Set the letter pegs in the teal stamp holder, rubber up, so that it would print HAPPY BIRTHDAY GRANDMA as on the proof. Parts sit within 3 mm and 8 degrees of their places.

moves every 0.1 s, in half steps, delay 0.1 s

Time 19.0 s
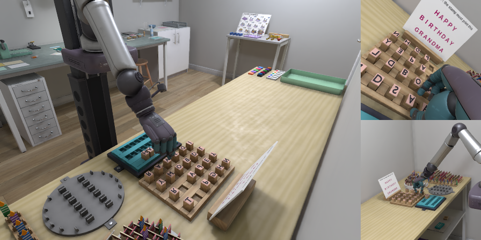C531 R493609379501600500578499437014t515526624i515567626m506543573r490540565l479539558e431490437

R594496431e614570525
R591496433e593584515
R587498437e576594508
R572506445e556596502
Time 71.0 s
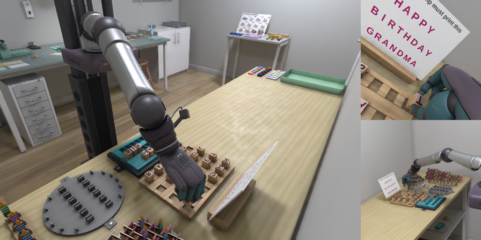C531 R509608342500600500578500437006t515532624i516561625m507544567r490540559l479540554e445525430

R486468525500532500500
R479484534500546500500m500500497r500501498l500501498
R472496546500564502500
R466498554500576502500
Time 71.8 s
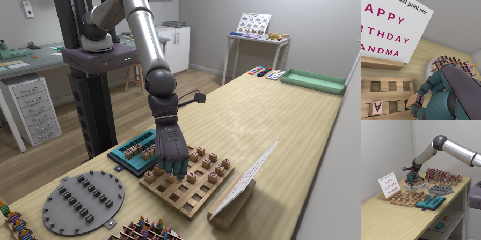C531 R501603355500600501524501403006t515532624i516561625m507545563r490543556l478541551e465504451

R459494563498598502500
R461496563500598502500
R459498565500596502500
R459500563500596502500e535562545
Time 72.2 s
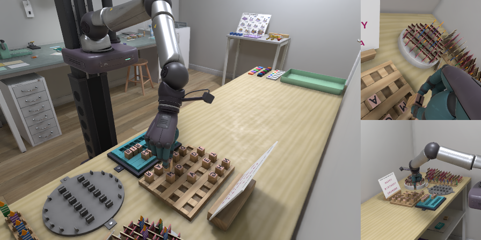C531 R494602366501600500466500406006t515532624i516561625m507545563r490543556l478541551e481512471

R459502565500596502500
R459502565502596502500
R459502565502596502500
R459502565504596502500
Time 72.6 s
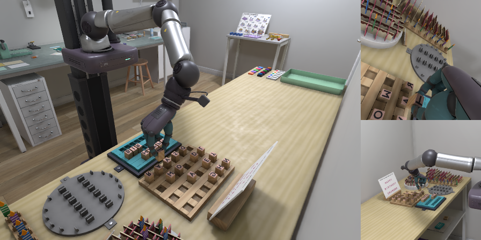C531 R486602378501600499416500446006t515532624i516561625m507545563r490543556l478541551e486521477

R459502565502596500500
R457502565502596500500
R457502565502596500500
R459502563504592500500e486504469
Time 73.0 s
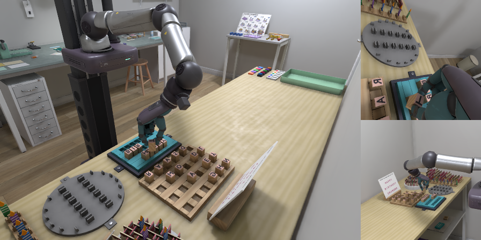C531 R479602389500600498400500502006t515532624i516561625m507545563r490543556l478541551e485522473

R463502557504584500500e488504475
R470502550504572500500
R475506540504556500500
R482510529502542500500
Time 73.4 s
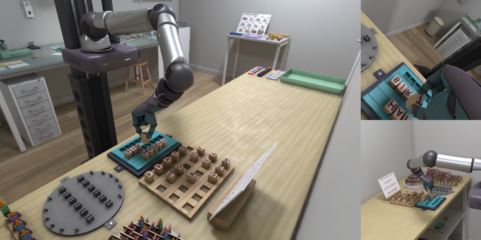C531 R473603399500600499413500549006t515532624i516561625m507545563r490543556l478541551e483522470

R489512517502526500500
R493512510
R496510504502504498500
hold
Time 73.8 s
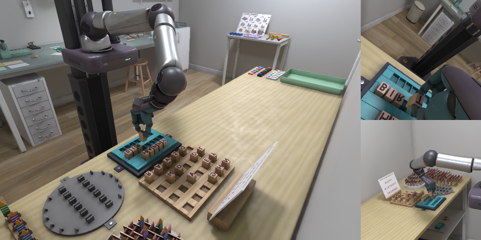C531 R471605402499600500421499562006t515532624i516561625m507545563r490543556l478541551e483522468

hold
R498498502500500500500
hold
R498500500
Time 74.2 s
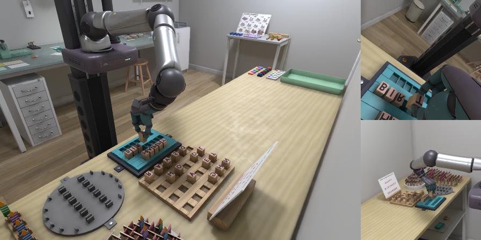C531 R471605402500600500422500562006t515532624i516561625m507545563r490543556l478541551e483522468

R496510500500502500500
R496522502500502502500
R496530502
R498534502500502502500
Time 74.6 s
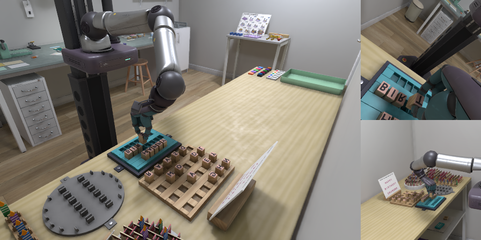C531 R471607402499600500422499563006t515532624i516561625m507545563r490543556l478541551e483523468

R498530500
R498528500
R498524500
R498524502
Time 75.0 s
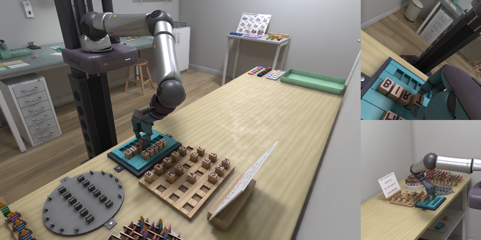C531 R471613402498600500423498563006t515532624i516561625m507545563r490543556l478541551e482528466

R498524502
R498526502
hold
hold
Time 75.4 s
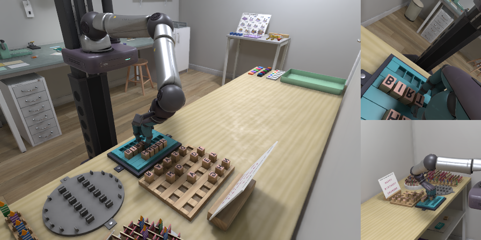C531 R471616402498600500423499563006t515532624i516561625m507545563r490543556l478541551e482529466

Rt507538480
hold
R498512500
Rt505530487i506469485
R498506500t501510497i501489497
R498498502t500499500i500501500
R498496502t500497500i500503500
R496494502t500495500i500504500
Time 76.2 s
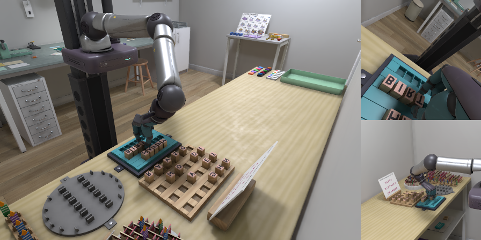C531 R471616402498600500423498563008t515531624i515563626m507545563r490543556l478541551e482529466

R496480502i500504499m500499505r500498504l500500503
R496464502t500497501i500502500m500499504r500499504l500499503
R500452500500496500500t500499501m500500506r500498507l501498506e503478510
R506452498500488500500m500500503e507482519
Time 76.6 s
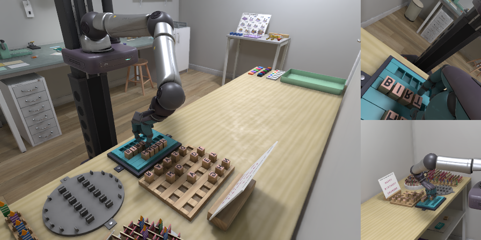C531 R471612402498600500423499563015t515526624i515568625m507544567r490542559l478541554e483526467

R517466493500476500500t500501500r499500503l500500503
R525482490500462500500m500500502r500500502l500500502
R535496483500446500500r500500502
R548500480500432498500m500500502
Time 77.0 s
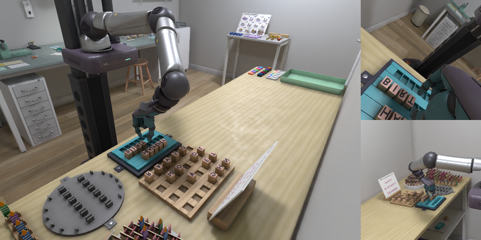C531 R474607401498600500413499550014t515526624i515567626m507544570r490541564l478540558e484525471

R556500476500418500500m499500502r500500501l500500501
R562498473500408500500m499500502
R566498471500402500500m500500502
R567498469500400500500m500500502e518498556
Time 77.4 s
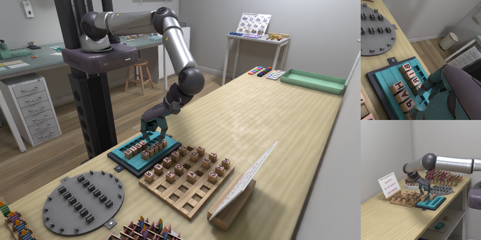C531 R484607396499600500400499502014t515526624i515567626m506544572r490541566l478539559e488525478

R568500471500400498500m500500502e516496555
R567498469498400498500e512488547
R567498469498402498500
R567498469498402500500
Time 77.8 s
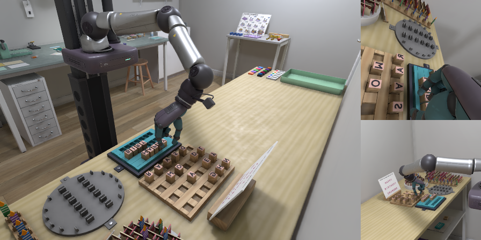C531 R495607391499600500413500451014t515526624i515567626m506544574r490541566l478539560e490524485

R567498469500400500500
R567498469500400500500
R567498469500400498500
R565500469500402498500
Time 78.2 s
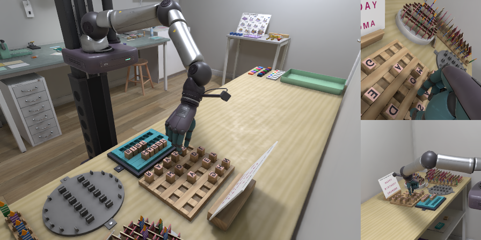C531 R509607385499600500463500407014t515526624i515567626m506544574r490541566l478539560e488515486

R565500469500402498500
R565498469500402498500
R565498469500402496500
R565496469500404496500
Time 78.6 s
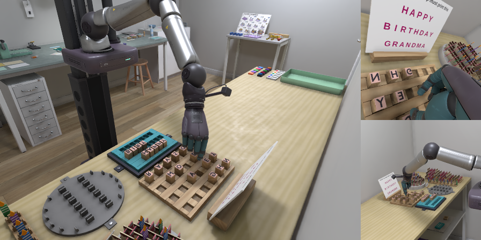C531 R521608380498600501522501402014t515526624i515567626m506544574r490541566l478539560e478505469

R558494470500414496500
R550492474500426496500
R538500479500442496500
R525512484500456496500
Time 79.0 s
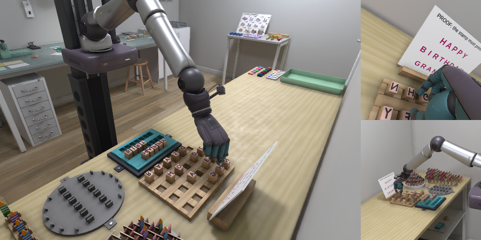C531 R530608376498600500563501423014t515526624i515567626m506544574r490541566l478539560e466505452

R515528489500474496500
R506540494500486498500
R502540498
R498534500
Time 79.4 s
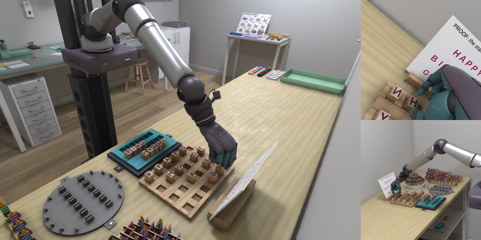C531 R534613373499600500578500438014t515526624i515567626m506544574r490541566l478539560e460514442

hold
R496508502
hold
hold
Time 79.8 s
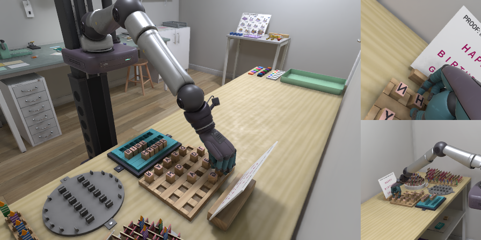C531 R534617373500600500578500438014t515526624i515567626m506544574r490541566l478539560e460516442

Rt500505500i500494500
hold
Rt500505500i500494500
Rt501506499i501492498
Rt502521492i504477491m500500497r500500498l501500498
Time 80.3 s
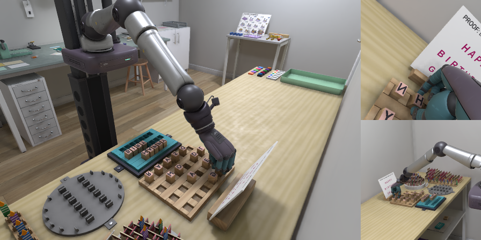C531 R534617373500600500578500438009t515529625i515564626m506544574r490541566l478539560e459516442

Rt504535484i507465482r500500497
R500492502t505539480i507462478m500500497l501500497
R500480502t505539480i507461478m500500497r500500497
R498460502m500500497r500500497l501500498
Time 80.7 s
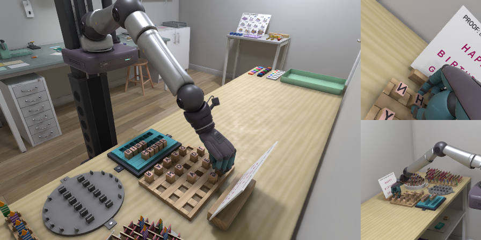C531 R534616373500600500578500438006t515532624i516561625m506544571r490540563l479539557e460515442

R496444502m500500497r500500497l500500498
R488438505m500500497r500500497l500500498
R475444512
R450462526i508460477m500500497r500501497l500501498
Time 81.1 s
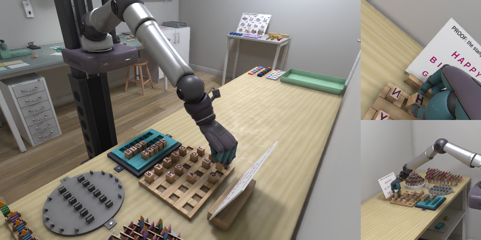C531 R533607374500600500578500438005t515532624i516562626m506544567r490540559l479540554e458507443

R425478540
R402492551t506538481m500500497l500501498
R389496558m500501498r499501499
R383500561
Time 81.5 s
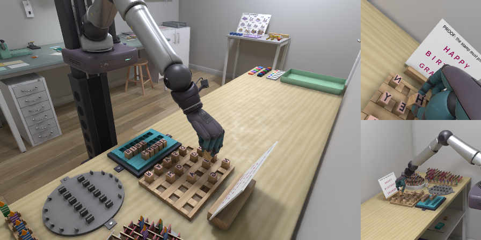C531 R523604379500600500578500438006t515532624i515562625m506544565r491541557l479541552e451496444

R381498563m500501499r499501499l500501499
R379500565
R379498565
R381500563
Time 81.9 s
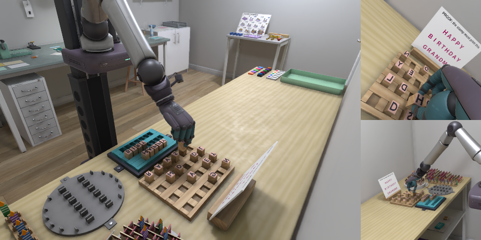C531 R500604392500600499578500438006t515532624i515562625m506545563r490542556l478542551e431482442

R383500561
R395500556
R414502547
R439504533
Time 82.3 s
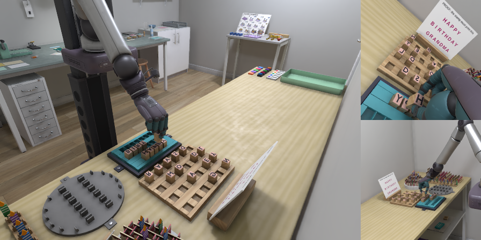C531 R482604401500600499578500438006t515532624i515562625m506545563r490542556l478542551e418478442

R464508519
R483506509
hold
hold
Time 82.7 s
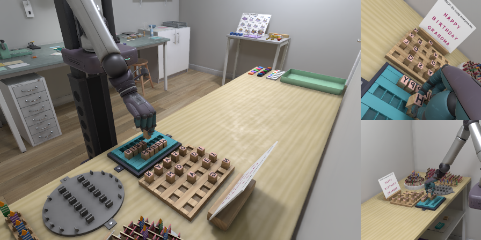C531 R474605406500600500578500438006t515532624i515562625m506545563r490542556l478542551e411478442

hold
R500510500500502500500
R500520500500502498500
R500532500498502498500
R498534502498502498500
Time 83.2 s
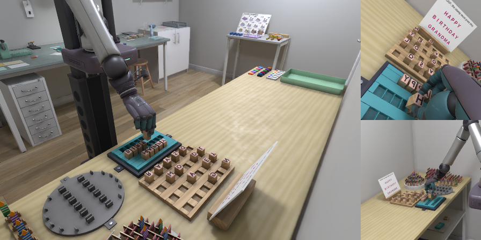C531 R474606405500600500578500437006t515532624i515562625m506545563r490542556l478542551e411479441

R498532502
R500528502
R500524502
R500524502
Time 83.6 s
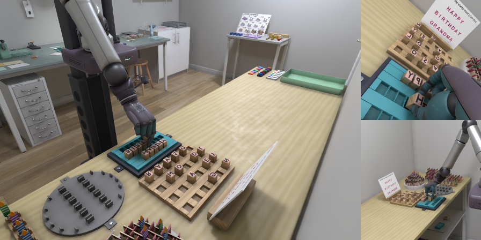C531 R474613405501600499577499437006t515532624i515562625m506545563r490542556l478542551e412484437

R498524502
R498524502
R498518502
hold
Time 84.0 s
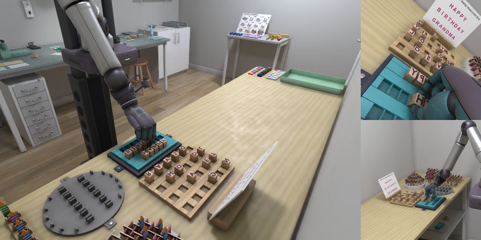C531 R474616405501600499577499437006t515532624i515562625m506545563r490542556l478542551e412487435

hold
R498506502t504530487i506469485r500501500
R498500502t501511497i502489497
R498498502t500499500i500501500r500499500
R498494504t500497500i499503500r500499500
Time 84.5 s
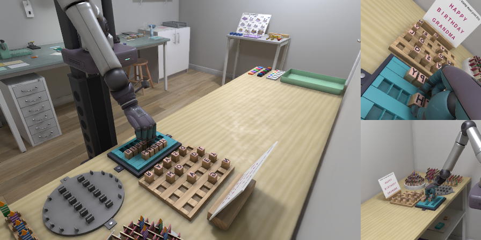C531 R474616405501600499577498437007t515532624i516562626m506545563r490543556l478542551e412487435

R498484504t500496500i499505500
R498470502t500495500m500498503r500499504l500498504
R504460498t500497500i500503499m500499503l500499503
R516460495i500500499m500499507r500499507l501498505
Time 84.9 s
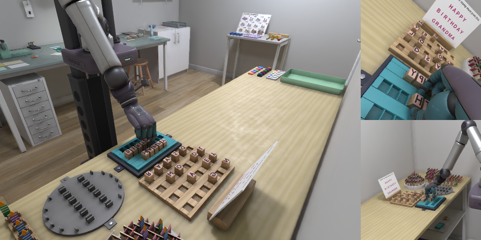C531 R474614405501600499577499437014t515527624i515567626m506545563r490541557l478541552e412484437

R539472487m500500504l501500503
R560486479i500499500r500500504l500500503
R581496468t500501500m500499504r500500502l500500502
R595498463r500500502
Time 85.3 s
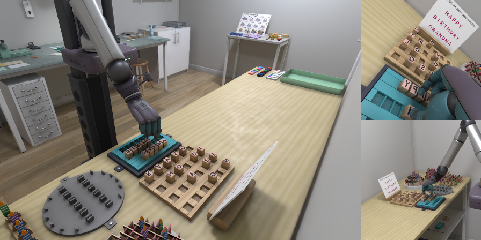C531 R479609403501600499577499437015t515526624i515568625m507544569r490540564l478540557e416481440

R603498460500498500500l501500501
R605498460m500501502l501500501
R603498460
R597500461500500500500
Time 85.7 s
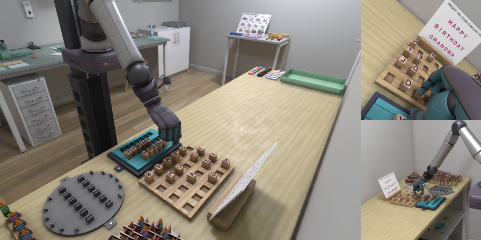C531 R499609395501600500578499437013t515527624i515567625m507543573r490540566l479540559e435487441

R585506466
R564514475500500500500
R539526485
R519534491
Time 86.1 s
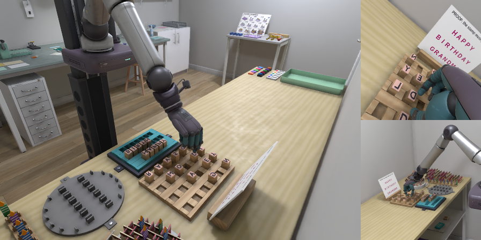C531 R512610390500600500578500437013t515527624i515567625m507543573r490540566l479540559e444492442

R506534498
R500528500
hold
R498506500
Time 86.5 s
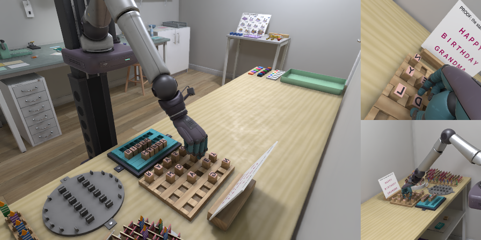C531 R515616389500600500578500437013t515527624i515567625m507543573r490540566l479540559e447498441

hold
hold
Rt500504500i500496500
hold
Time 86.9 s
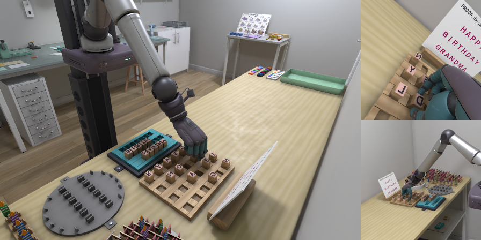C531 R515617388500600500578500437013t515527624i515567625m507543573r490540566l479540559e447498440

Ri500496500
Rt500503500i500496500
Rt501513496i502487496m500500499r500500499
Rt503528489i505473488m500500497r500500497l500500498
Rt505538481i507464480
